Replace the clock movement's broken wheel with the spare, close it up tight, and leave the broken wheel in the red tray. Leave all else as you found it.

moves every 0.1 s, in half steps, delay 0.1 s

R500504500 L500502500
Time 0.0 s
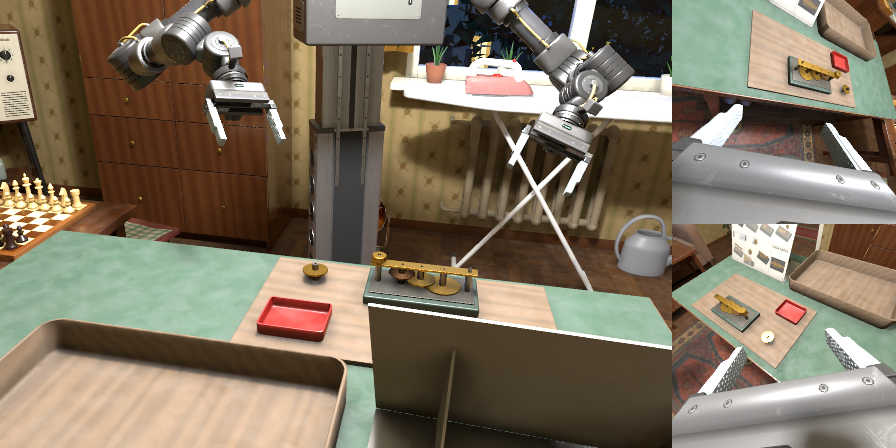C525 R463571496538560429417487445110e385550577 L602589505452568445413467536110e652554601

B501500496
B505500486
B510500472
R496504499 L497504495 B515499458
B519499446
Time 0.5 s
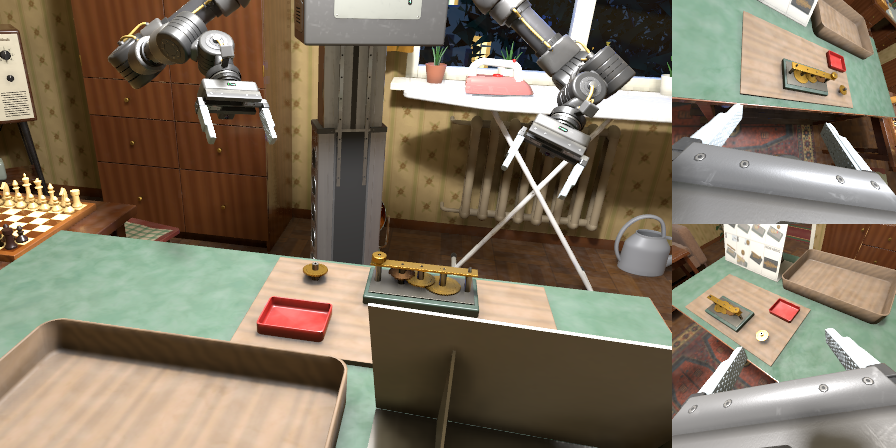C525 R457571497534560427415487450110e384550581 L596589498449568447415467541110e651554594

B523499437
L498502499 B526498430
R497504501 L498502499 B527498424
B527498424
B527498428
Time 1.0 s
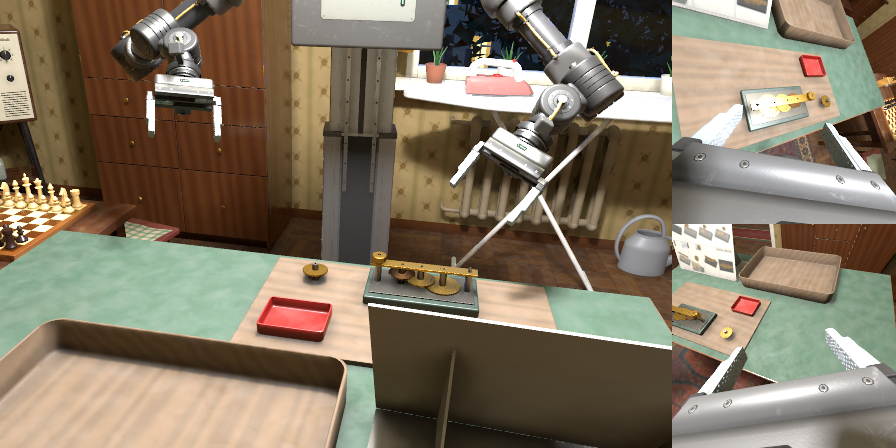C525 R427571504515560421405487472110e377550602 L562589469437568462427467560110e640554550

B526498430
B523499437
B519499446
B515499458
R502500501 L503500503 B511499469
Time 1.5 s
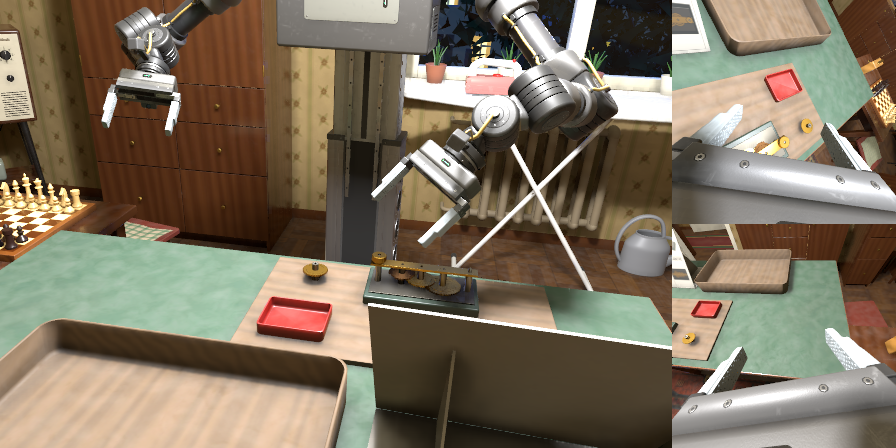C525 R401571516496560420401487495110e376550624 L525589451431568478443467576110e618554511

B505500485
R503502499 L506502502
hold
L504500501
hold
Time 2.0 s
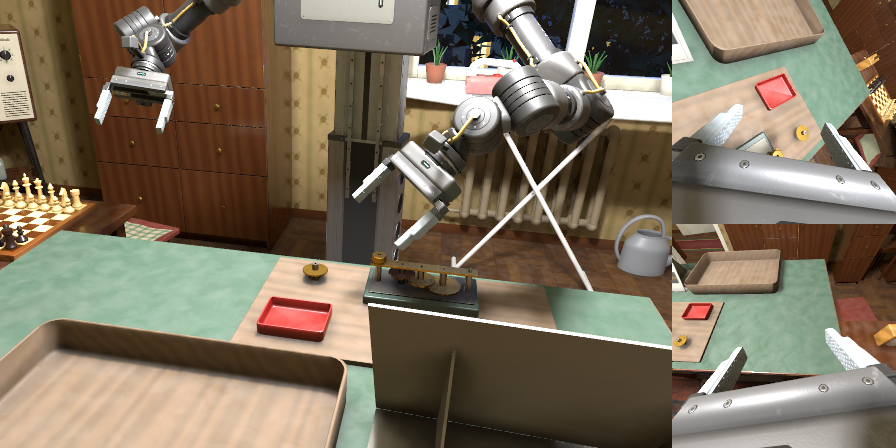C525 R398571518493560420401487499110e376550629 L519589450430568480446467578110e613554503

hold
hold
hold
L501502503501502498500
L503504509498510487500
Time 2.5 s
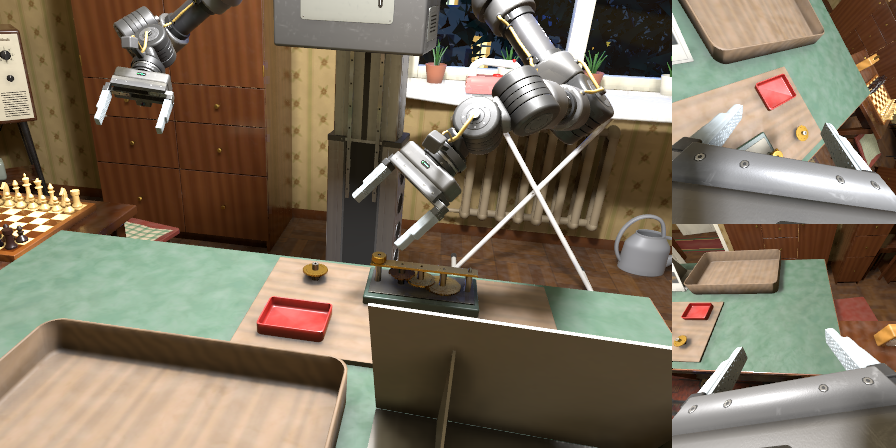C525 R398571518493560420401487499110e376550629 L519589450430568480446467578110e613554503

L503506516498522474500
L505508525498532461500e475438435
L505510529498536455500e471414421
L509510530497538453500e463404419
L511510531497538451500e447408424
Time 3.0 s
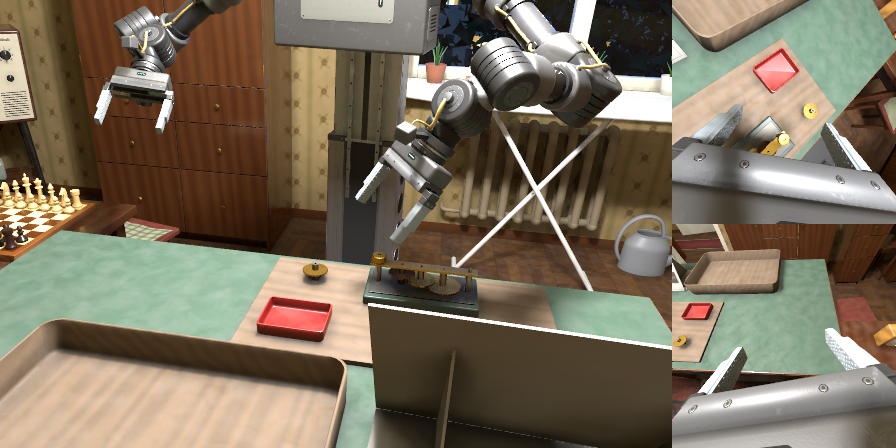C525 R398571518493560420401487499110e377550629 L519590455448585493459483590110e608544491

L511510531497538451500e434408430
L509510530497540451500e424408437
L507514530497540451500e409410445
L506518527497538453500e401414455
L507534523497526465500e425436471
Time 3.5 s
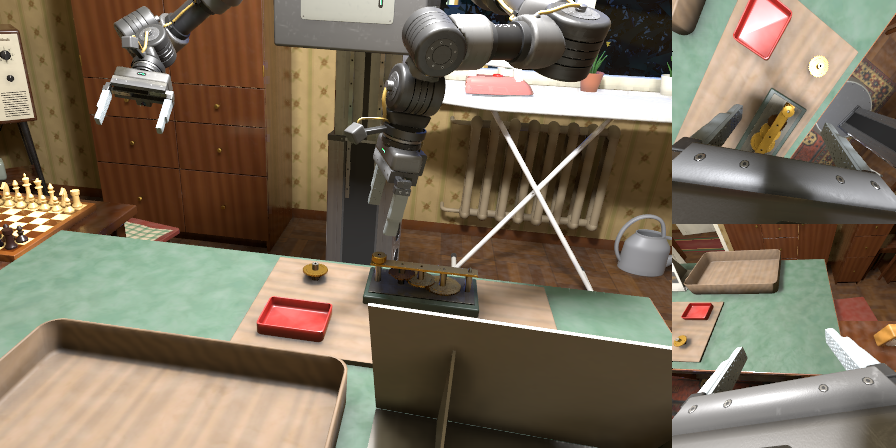C525 R398571518493560420401487499110e376550629 L522593463487599501488498599110e591522475

L508548520498514480500e452468486
L508540513501506492500e475486494
L504520506e489488496
Le499488497
hold
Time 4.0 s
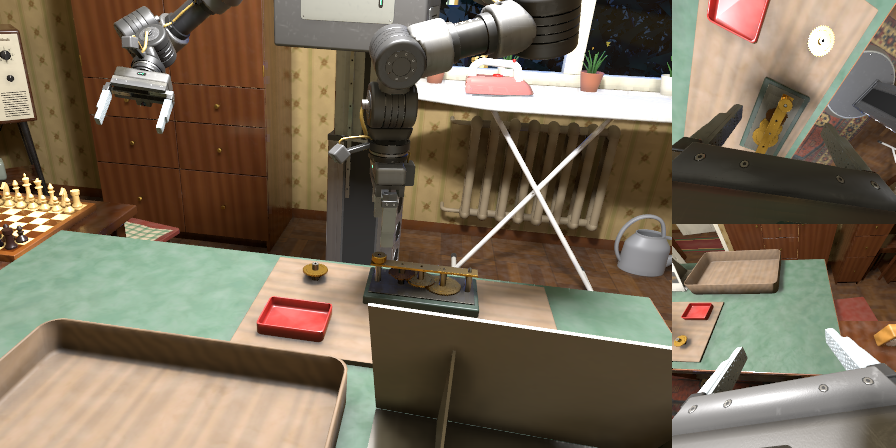C525 R398571518493560420401487499110e376550629 L523600466500600500498500600110e580513471

L497502501
hold
hold
hold
hold
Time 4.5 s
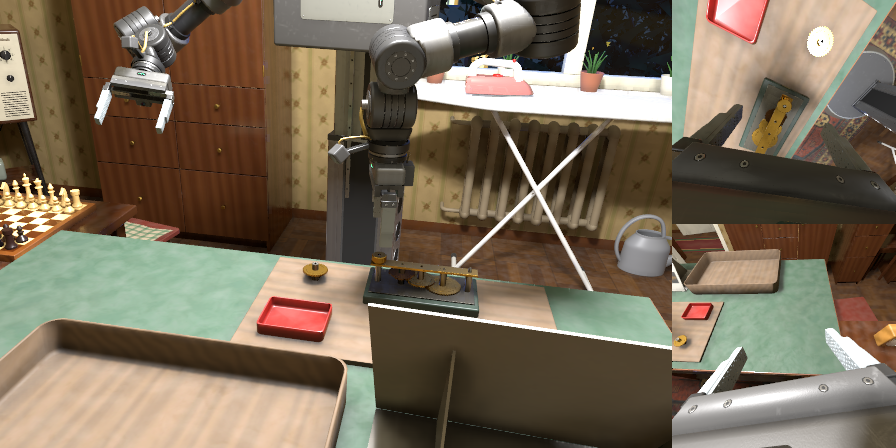C525 R398571518493560420401487499110e376550629 L523600466500600500498500600110e579513471

L500504500
hold
hold
hold
L500534500500500500460e490500499
L497564501500500500460e483512501
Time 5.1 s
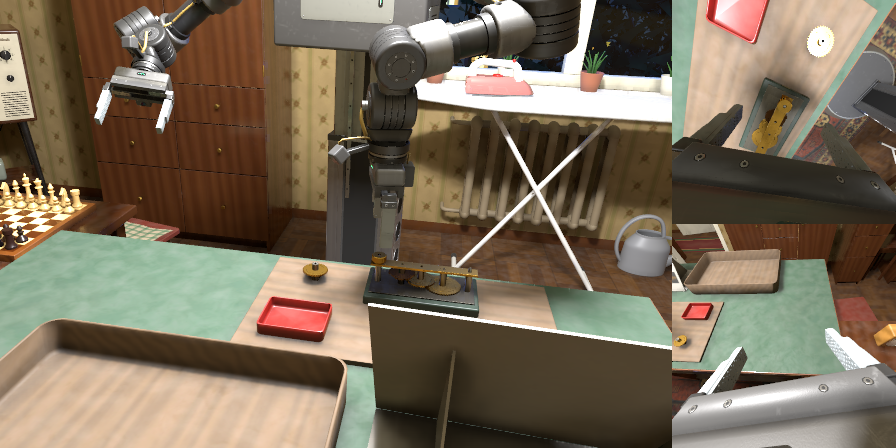C525 R398571518493560420401487499110e376550629 L523601466500600500498500600110e579513471

L497574501500500500460
L498564499500500500460
L500540500498500499460
L502520501498500499473
L500504500499500502500
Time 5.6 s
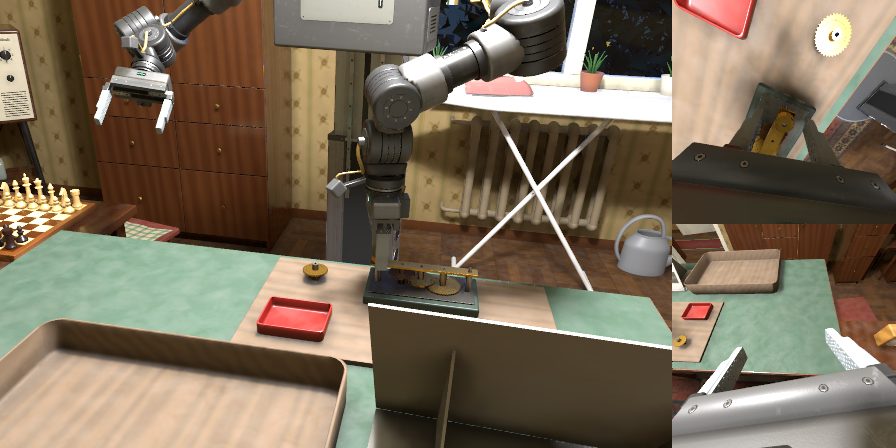C525 R398571518493560420401487499110e376550629 L523615466501600500498500600050e576519472

hold
hold
L500502500500500500460
L500502500500500500460
L500502500500500500470
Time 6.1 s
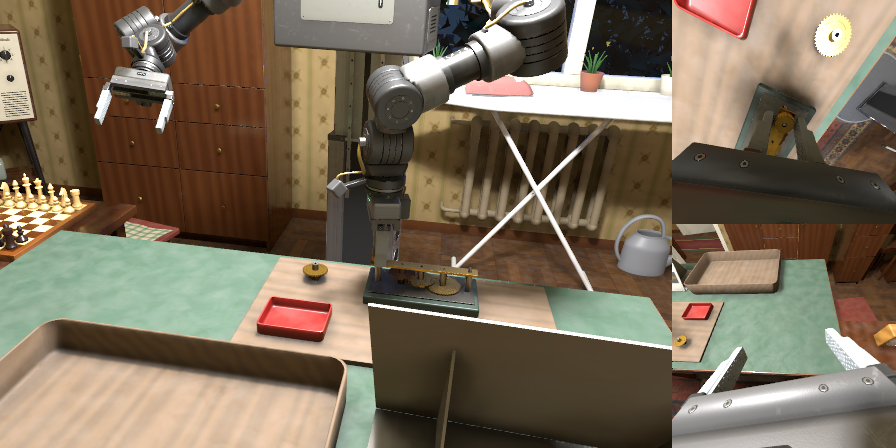C525 R398571518493560420401487499110e376550629 L523615466500600500498500600025e576520472

hold
hold
hold
L500502500500454500500
L500504500500408500500
L500504500500384500500
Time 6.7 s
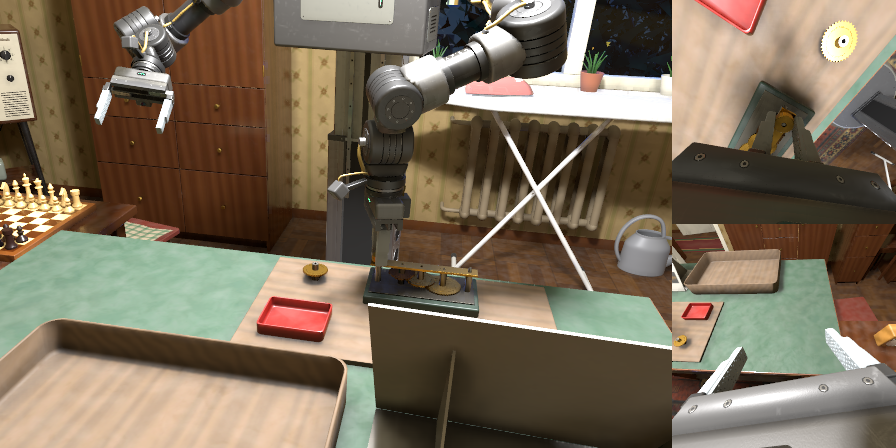C525 R398571518493560420401487499110e376550629 L523615466500600500478500598024e576520473

L500504500500382500500e502500501
L500504500500382500500
L500504500500382500500e499492497
L500504500500382500500
L500504500500382500500e499494497
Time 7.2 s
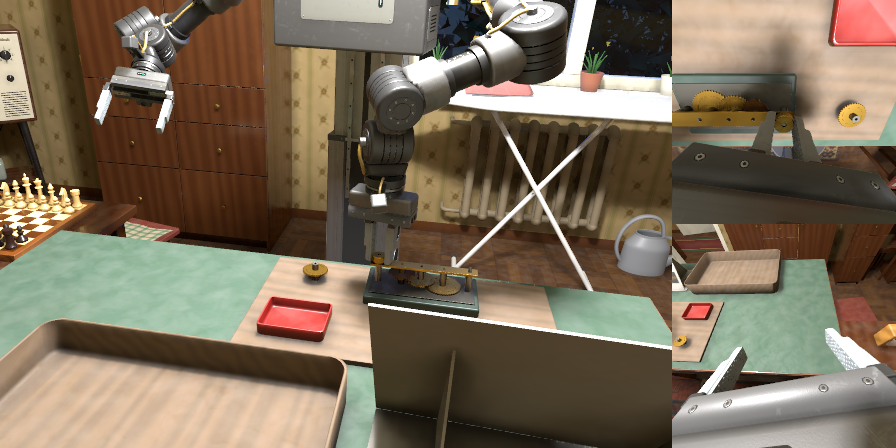C525 R398571518493560420401487499110e376550629 L523615466500600500405500531024e577523473

L500504500500382500500e499494497
L500504500500382500500
L500504500500382500500e498498499
L500504500500382500500e496496499
L500504500500382500500e497488497
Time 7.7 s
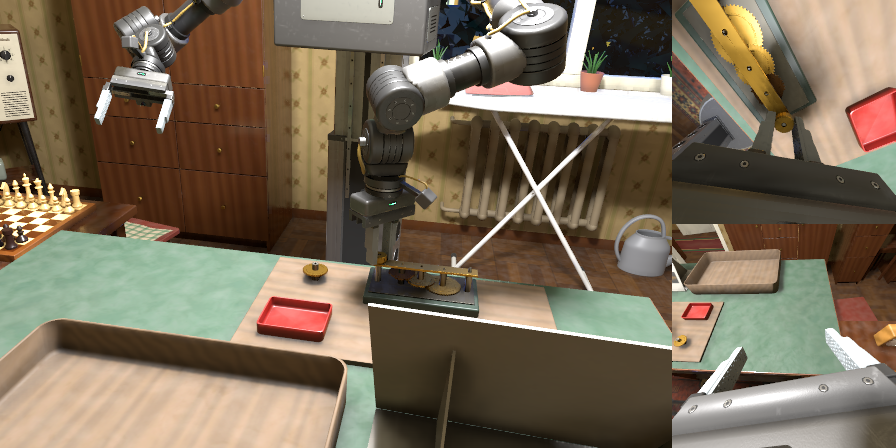C525 R398571518493560420401487499110e376550629 L523615466500600500425500434024e577523474

L500504500500382500500
L500504500500384500500e501494498
L500504500500382500500
L500504500500384500500e497492497
L500504500500382500500
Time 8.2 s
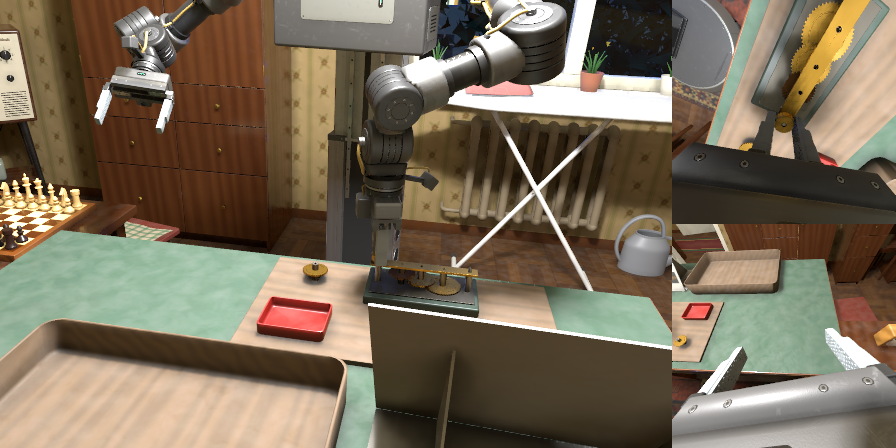C525 R398571518493560420401487499110e376550629 L523615466500600500519500402024e577523474

L500504500499382502500e499494497
L500504500499382502500e503496499
L500504500500382500500
L500504500500388500500
L500504500500428500500
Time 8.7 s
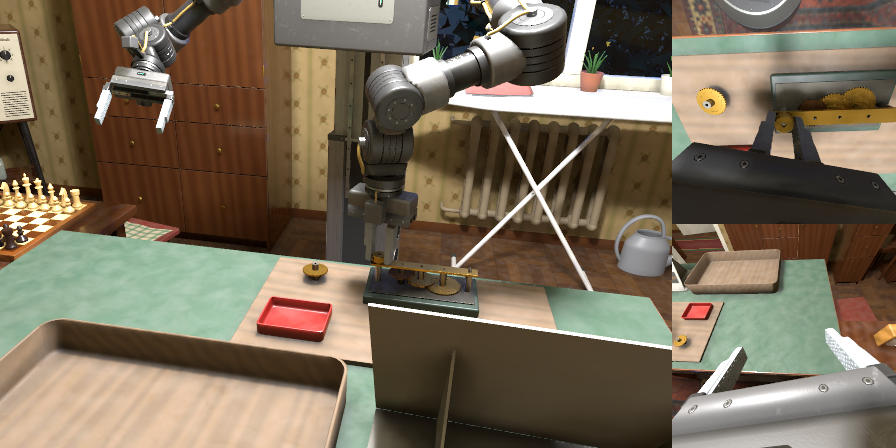C525 R398571518493560420401487499110e376550629 L523615466500600500594500466024e577523474

L500504500500472500500
hold
hold
L500504500500506500510
L500504500500518500507
L500504500500550500500e498482493
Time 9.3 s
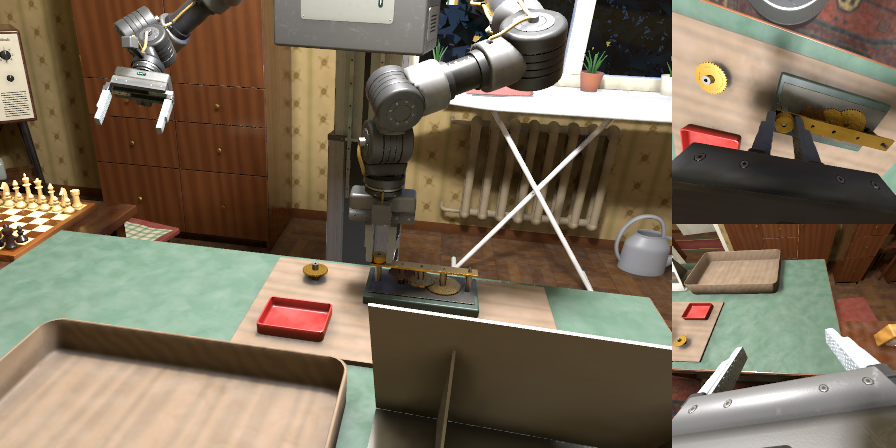C525 R398571518493560420401487499110e376550629 L523615466500600500599500486024e578525474

L499502497500580500500
L501500498500602500500
L500500500500612500500
L502500501500616500500e492470491
L500502500500614500500
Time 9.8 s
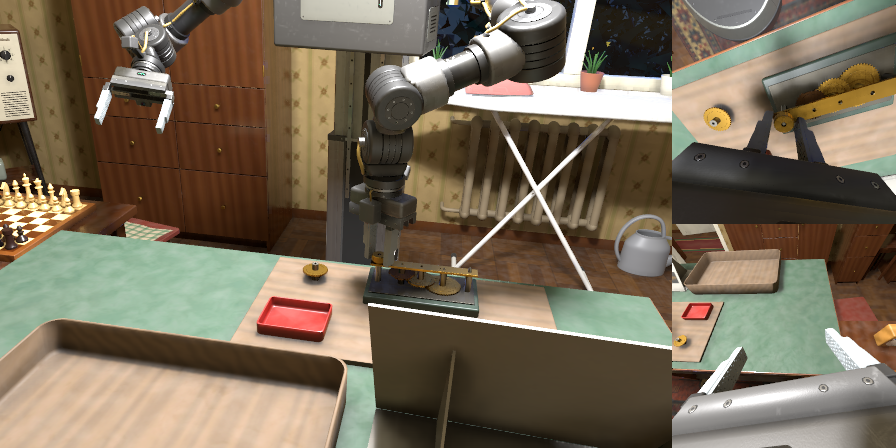C525 R398571518493560420401487499110e376550629 L523615466500600500567500426031e577521473

L500502500500614500500
L500502500500616500500e488470492
L500502500500616500500
L500502500500614500500
L500502500500616500500e485470493
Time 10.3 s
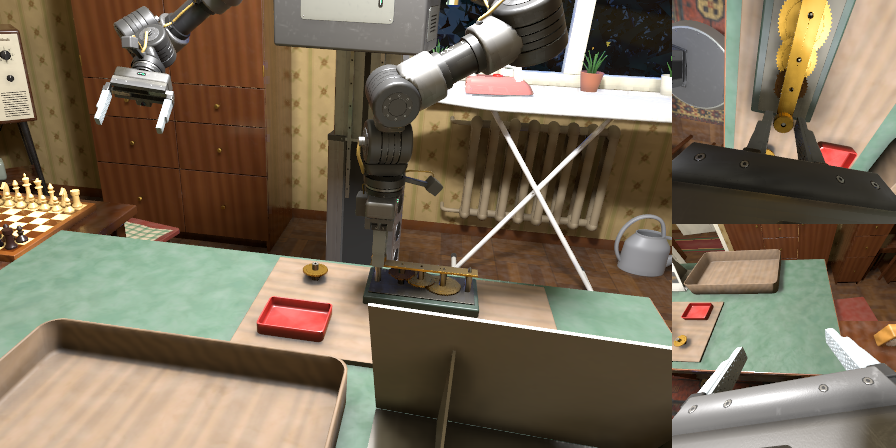C525 R398571518493560420401487499110e376550629 L522615466500600499472500404031e574515471

L501500498500616500500
L500502500500616500500
L500502500500614500500
L500502500500616500500
L500502500500616500500e492480498
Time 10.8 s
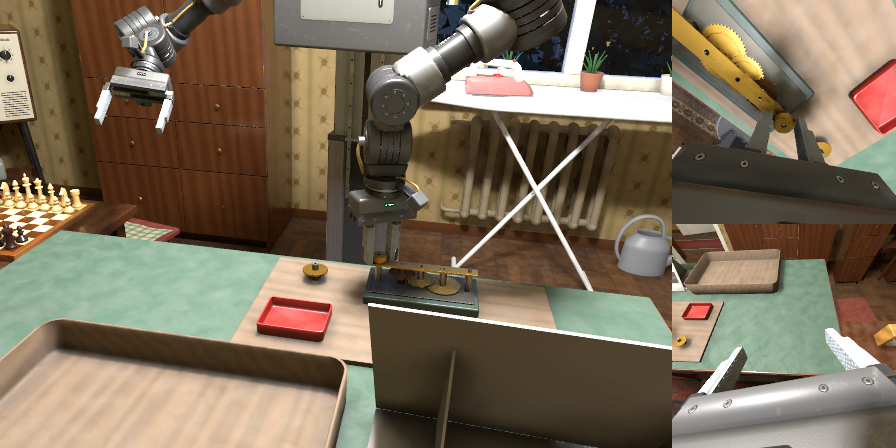C525 R398571518493560420401487499110e376550629 L522615466500600500404500474031e571509470

L502502501500616500500e503490499
L500502500500614500500e504494499
L502502501500614500500e504498499
L500502500500616500500
L500502500500616500500e504494499
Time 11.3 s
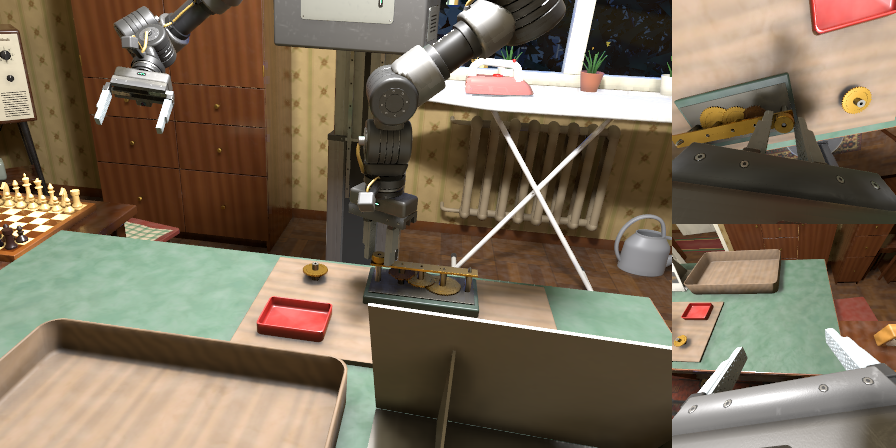C525 R398571518493560420401487499110e376550629 L523615466500600500427500568031e570507470

L500502500500616500500e504494499
L502502501500616500500e504498499
L501502498500616500500e498494499
L500502500500616500500e504494499
L500502500500616500500
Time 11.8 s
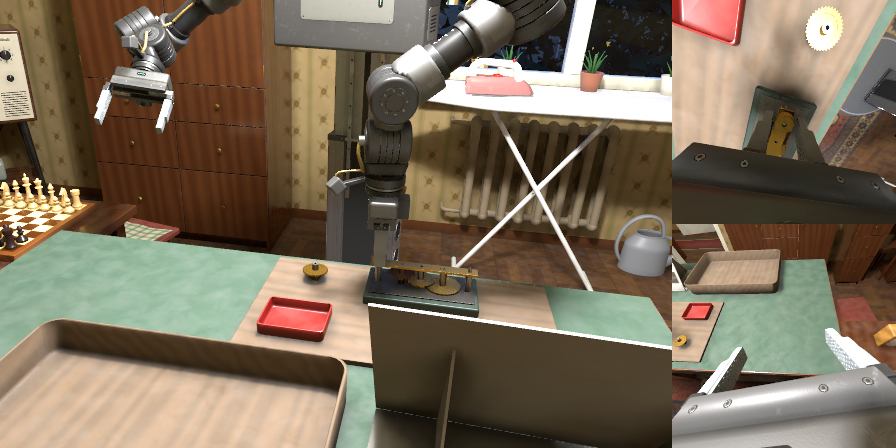C525 R398571518493560420401487499110e377550629 L523615466500600500520500598031e570507470

L500502500500616500500e503492499
L498502499500608500488
L502504501500564500500
L500502500500512500500
L500502500500456500500
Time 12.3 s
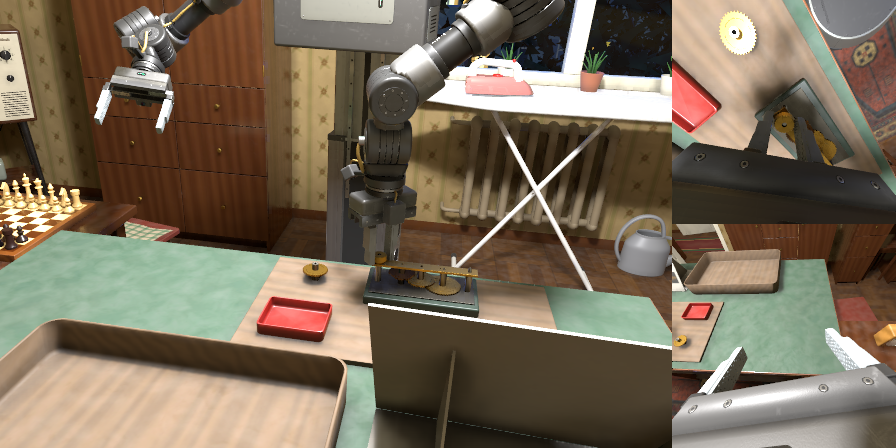C525 R398571518493560420401487499110e376550629 L523615466500600500589500546025e569506470

L500502500500418500500
L500502500500394500493
L500502500500388500504
L500502500500384500500
L500502500500384500500
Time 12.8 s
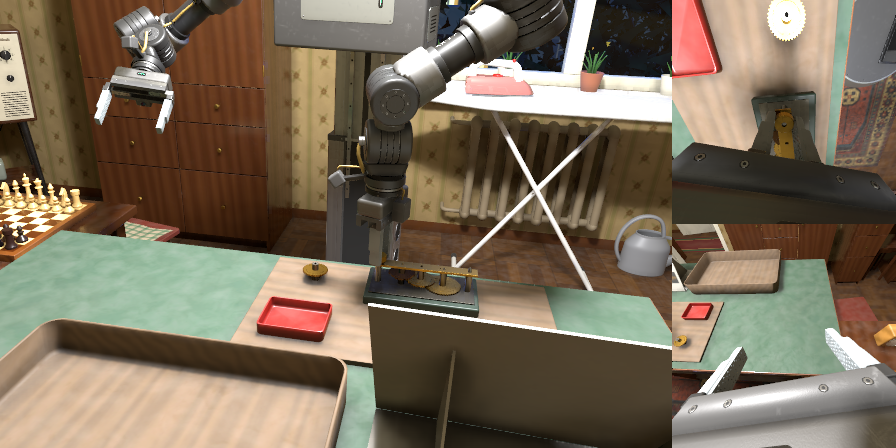C525 R398571518493560420401487499110e376550629 L523615466500600500540500592025e572510470

L500502500500384500500
L500502500500382500500
L498502499500382500500
L499502497500382500500
L501502498499384502500
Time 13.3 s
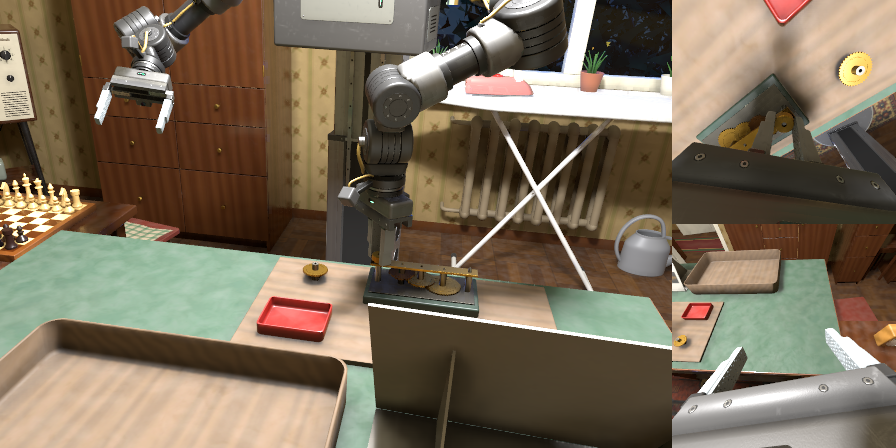C525 R398571518493560420401487499110e376550629 L523615466500600500442500582025e575517472

L501502498499382502500e511512504
L501502498500382500500
L501502498500384500500e504504501
L501502498500384500500e502500501
L501502498500384500500e500500500
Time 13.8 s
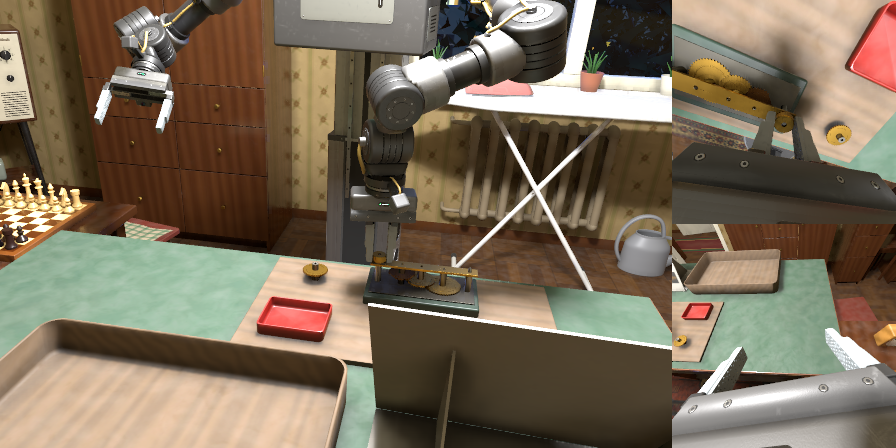C525 R398571518493560420401487499110e376550629 L523615466500600500400500493025e577522473

L501502498500382500500e501494498
L501502498500382500500e501494498
L501502498500384500500e497492497
L501502498500382500500
L503502499500382500500e499494497
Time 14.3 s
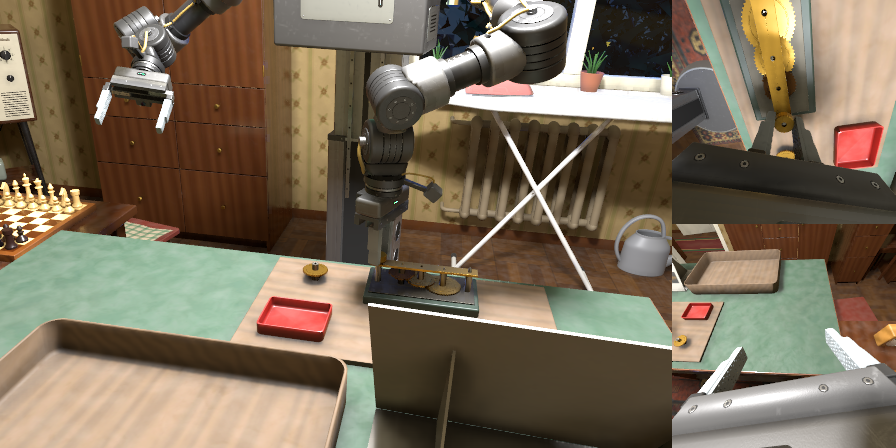C525 R398571518493560420401487499110e377550629 L522615466500600500454500411025e577522473

L503502499500384500500
L503502499500382500500e497492497
L503502499500384500500e499492497
L502502501500384500500e497486495
L502502501500382500500e501494498
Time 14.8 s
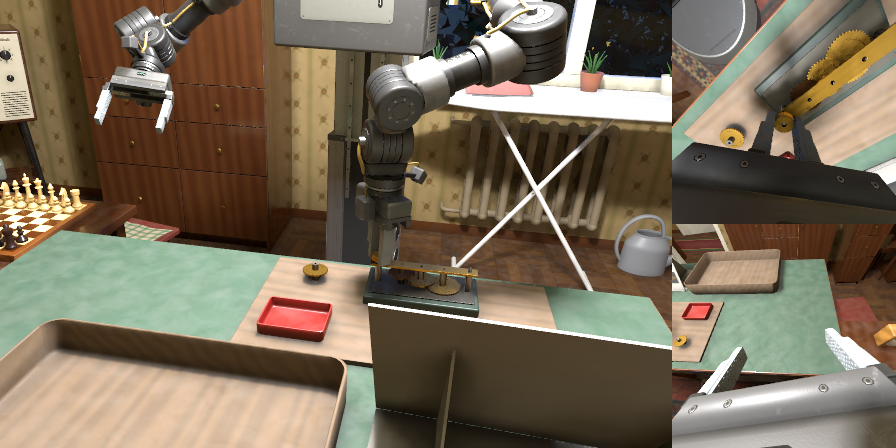C525 R398571518493560420401487499110e376550629 L522615466500600500553500415025e577522473

L502502501500384500500
L500502500500392500500
L500502500500430500500e504504501
L500502500500472500500
hold
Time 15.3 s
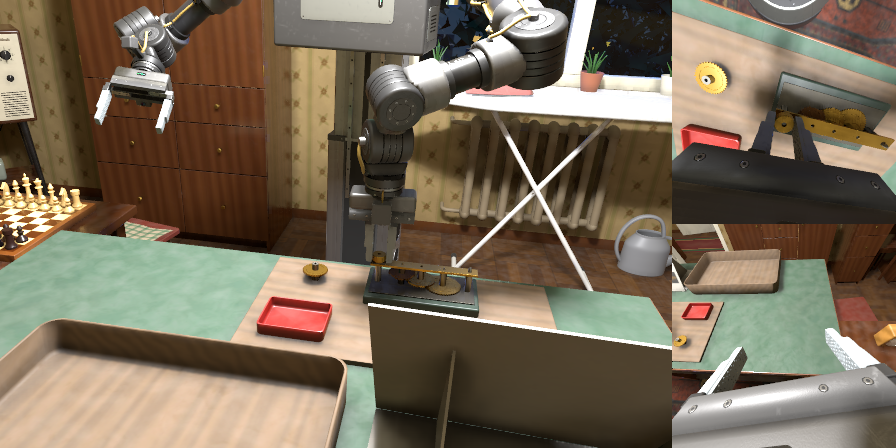C525 R398571518493560420401487499110e376550629 L523615466500600500599500490025e578524474

hold
L500502500500500500500
L500502500500502500510
L500502500500508500507
L500502500500532500500
L500502500500566500500
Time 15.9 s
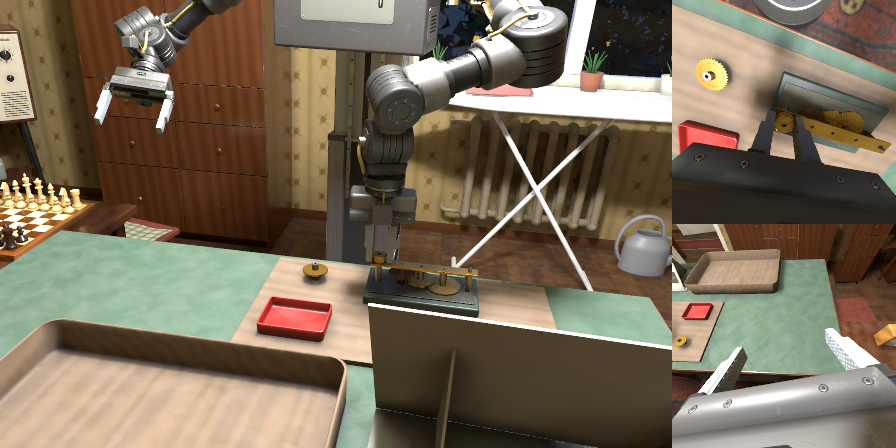C525 R398571518493560420401487499110e376550629 L523615466500600500600500490032e578524474

L500502500500594500500
L500502500500608500500e496474492
L500500500500616500500
L502500501500618500500
L502502501500616500500e492468491
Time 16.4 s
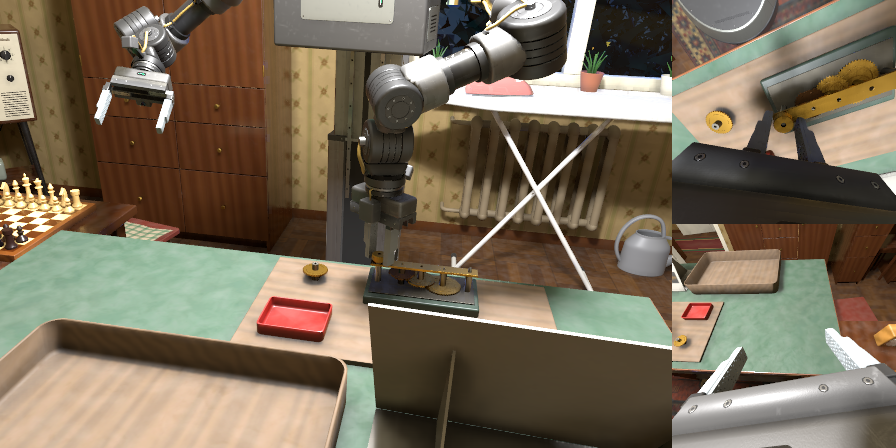C525 R398571518493560420401487499110e377550629 L523615466500600500563500422032e576520473

L500502500500618500500
L498502499500616500500
L500502500500616500500
L502502501500616500500e484468493
L500500500500616500500
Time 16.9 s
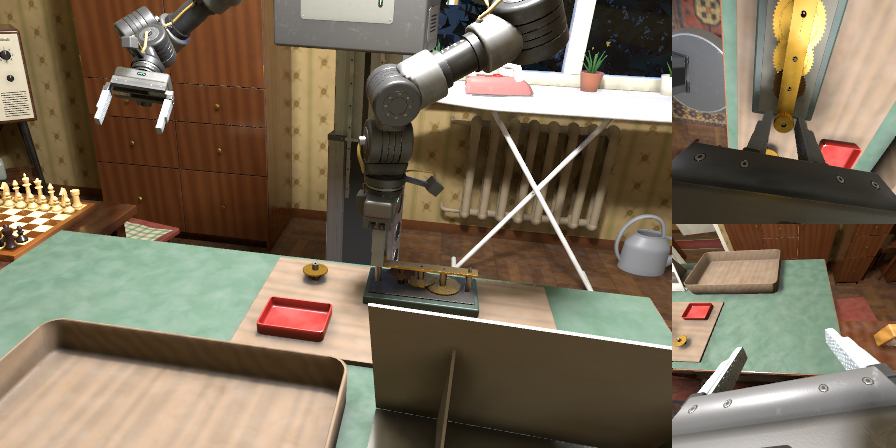C525 R398571518493560420401487499110e377550629 L523615466500600500466500406032e574514471

L500502500500618500500
L500502500500618500500
L500502500500618500500
L500502500500616500500e492482498
L500502500500616500500e501488498
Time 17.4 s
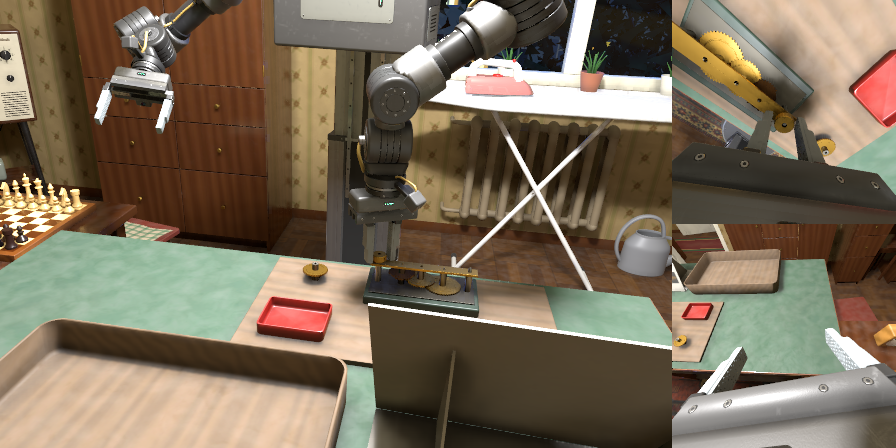C525 R398571518493560420401487499110e377550629 L523615466500600500402500481032e570508470

L500502500500616500500e504494499
L501502498500616500500
L503502499500616500500e498494499
L500502500500616500500e506498500
L499502502500618500500
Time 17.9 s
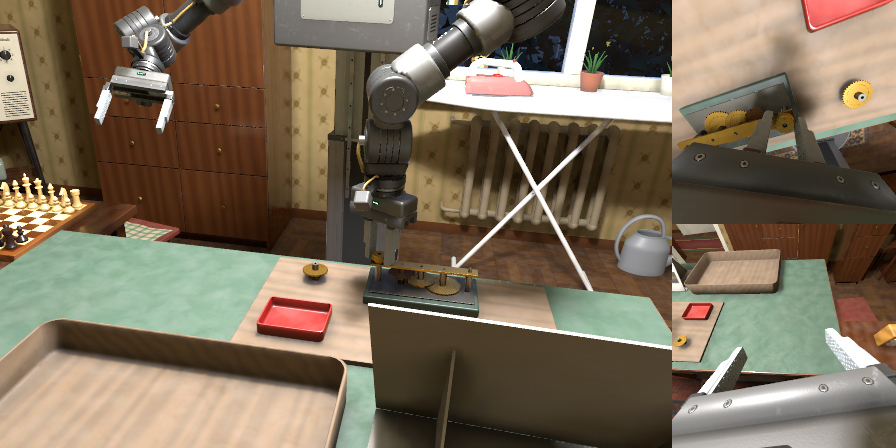C525 R398571518493560420401487499110e377550629 L523615466500600500433500574032e569506470

L500502500500618500500e503494499
L500500500500616500500
L502504501500614500500e506502500
L500502500500616500500
L502504501500618500500e506498500
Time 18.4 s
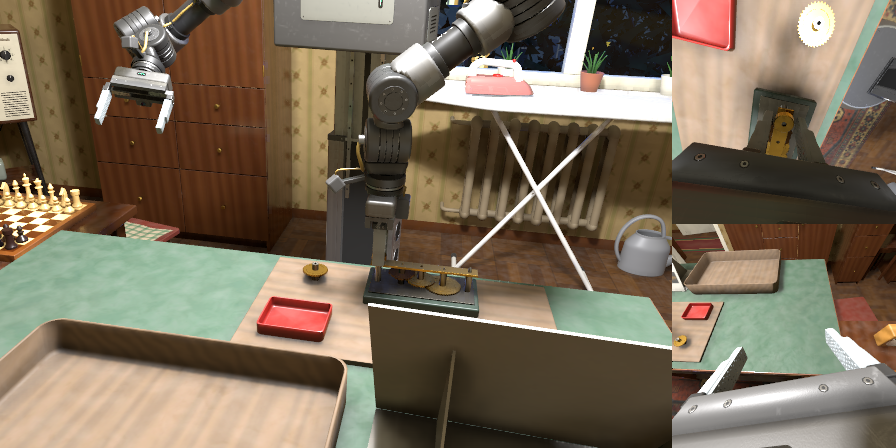C525 R398571518493560420401487499110e376550629 L523615466500600500529500596032e569506470

L498502499500616500500
L500502500500590500488
L499500497500540500500
L500502500500484500500
L500502500500436500500
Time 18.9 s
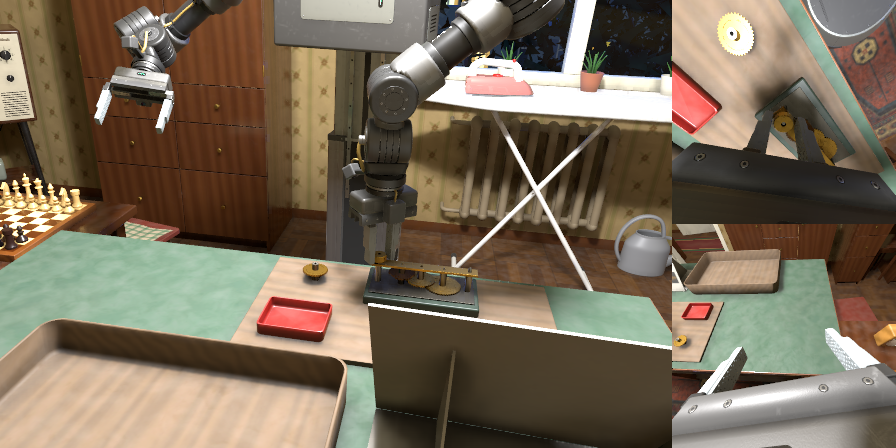C525 R398571518493560420401487499110e377550629 L523615466500600500589500546029e568505470

L500502500500404500500
L500502500500390500500
L500502500500386500493
L500502500499384502504
L500502500499384502500
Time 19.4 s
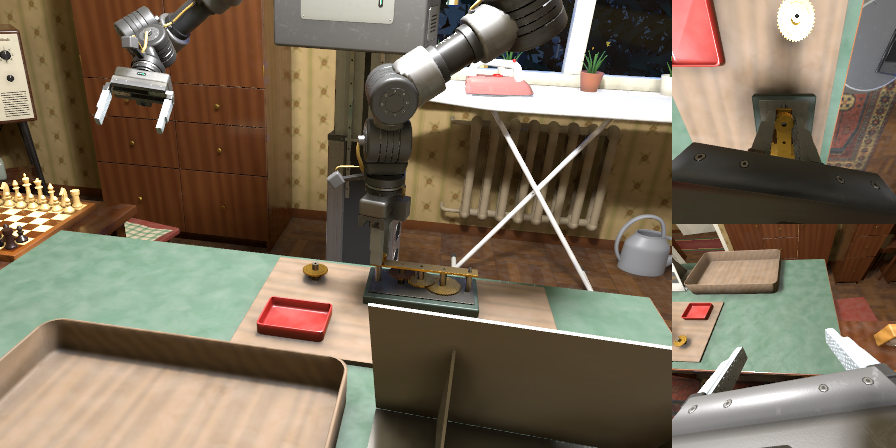C525 R398571518493560420401487499110e377550629 L523615466501600500531500595025e572510470

L500502500499384502500
L500502500500382500500
L500502500500382500500
L501502498500384500500
L501502498500384500500e511512504
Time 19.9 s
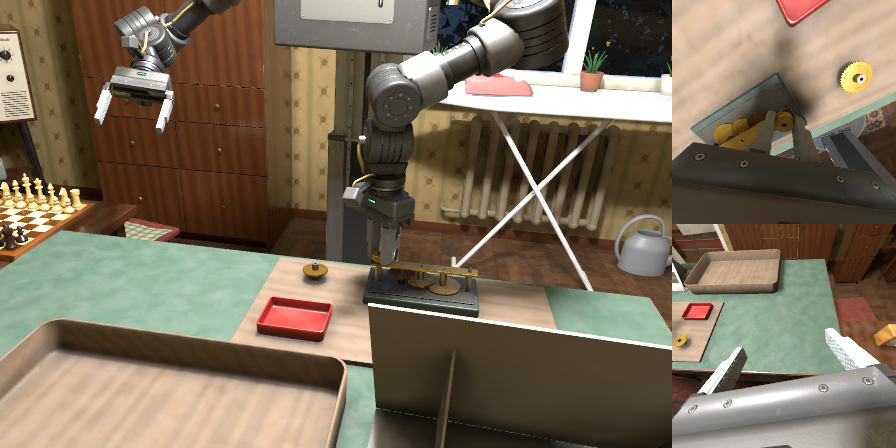C525 R398571518493560420401487499110e377550629 L523615466500600500434500575025e576517472

L501502498500384500500
L501502498500384500500
L501502498500382500500e506504502
L501502498500384500500e504496499
L501502498500384500500e503494499
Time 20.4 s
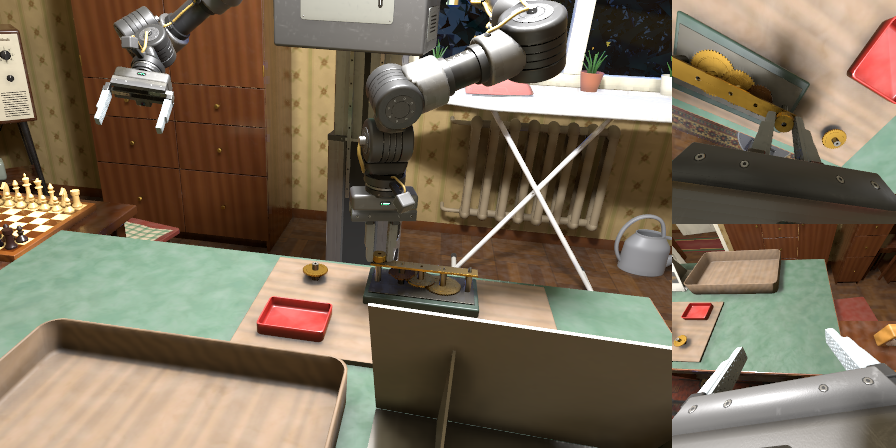C525 R398571518493560420401487499110e376550629 L523615466500600500402500483025e577522473

L503502499500384500500e503494499
L503502499498384499500e501492498
L503502499498384499500e499492497
L503502499500384500500
L503502499500384500500e501494498
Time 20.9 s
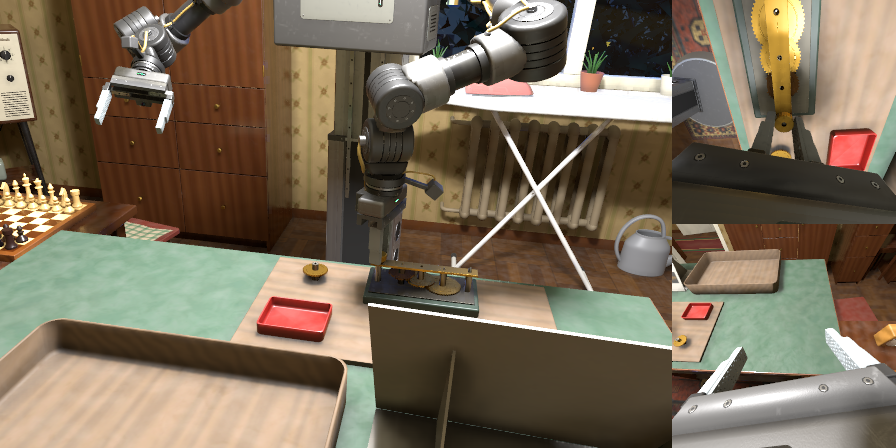C525 R398571518493560420401487499110e377550629 L522615466500600500464500407025e577522473

L503502499500382500500
L503502499500384500500e499488496
L502502501500384500500
L502502501500382500500e499494497
L502502501500384500500e501492498
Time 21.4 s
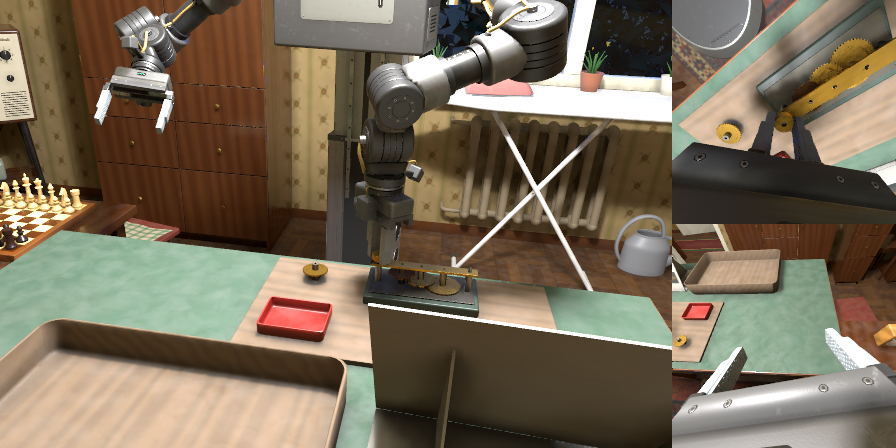C525 R398571518493560420401487499110e376550629 L522615466500600500561500421025e578522473

L502502501500384500500
L502502501500408500500
L502502501500452500500
L502502501500486500500
hold
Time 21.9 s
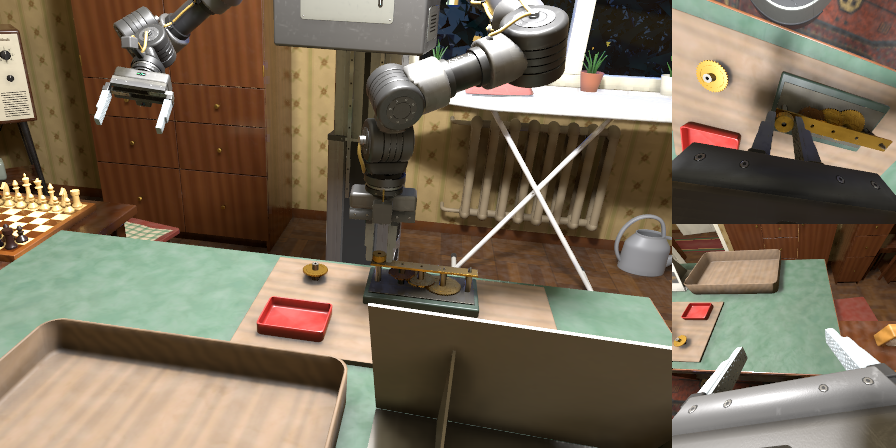C525 R398571518493560420401487499110e377550629 L523615466500600500600500490025e578524474

hold
L502502501500506500510
L502502501500518500507
L502502501500550500500e498480493
L500502500500582500500
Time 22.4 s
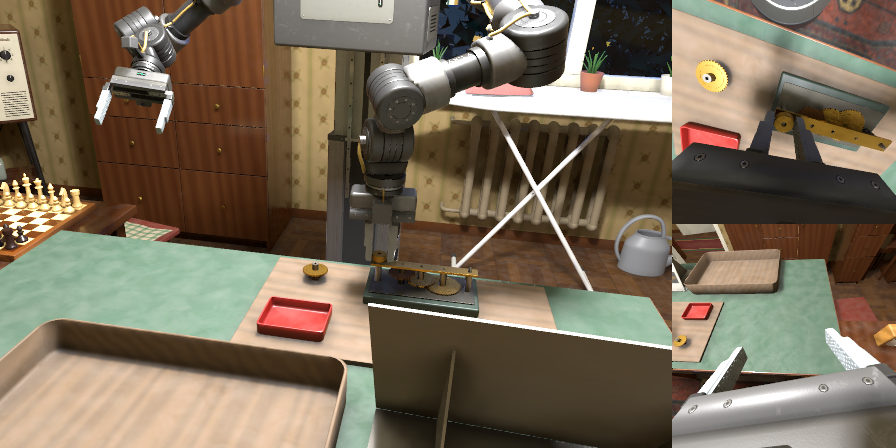C525 R398571518493560420401487499110e377550629 L523615466500600500599500487034e578524474

L498502499500604500500
L497502501500614500500
L497502501500616500500e492468491
L500502500500616500500
L500502500500616500500
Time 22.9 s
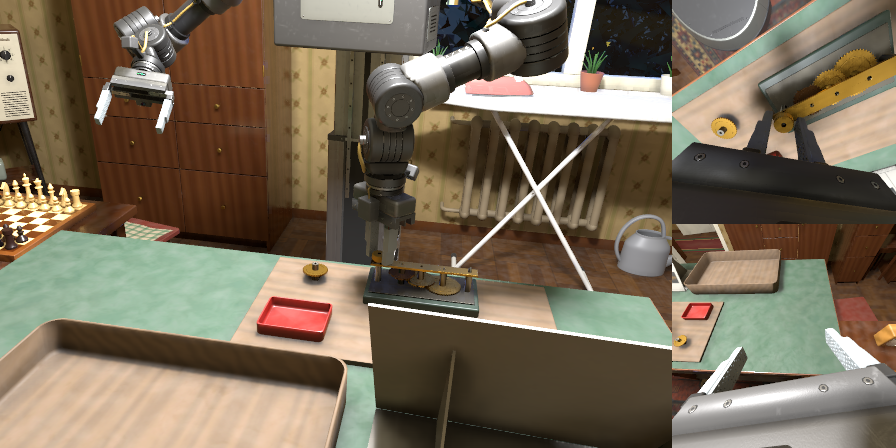C525 R398571518493560420401487499110e376550629 L523615466500600500553500415032e576518472

L502502501501616498500
L500500500500616500500e490466492
L500502500500616500500
L500502500500616500500
L500502500500618500500
